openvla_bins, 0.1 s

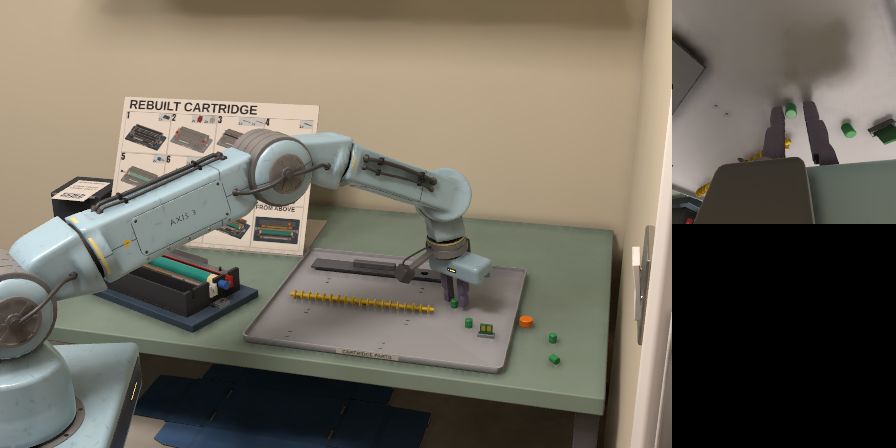R 198 121 1630, 14 87 48, 71 25 -66, 20. Base. Camera 1529, -2 -93 -37

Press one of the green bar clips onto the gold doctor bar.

128 128 128 128 128 128 71 128 128 128
